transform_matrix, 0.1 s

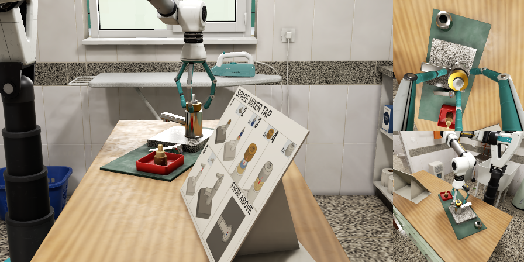R 575 -6 132, 0 0 -100, 78 -63 0, 68, tips 0 -40 200, 35 20 199, -35 21 199. Camera 656 -1568 484, -5 96 -27, 100 5 0
matrix: 0.628 0.778 0.000 0.575 0.778 -0.628 0.005 -0.006 0.003 -0.003 -1.000 0.132; gripper: 0.068; thumb: 0.000 -0.040 0.200; index: 0.035 0.020 0.199; middle: -0.035 0.021 0.199

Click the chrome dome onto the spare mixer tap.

matrix: 0.617 0.787 -0.002 0.575 0.787 -0.617 0.005 -0.003 0.003 -0.004 -1.000 0.165; gripper: 0.069; index: 0.035 0.019 0.199; middle: -0.035 0.021 0.200
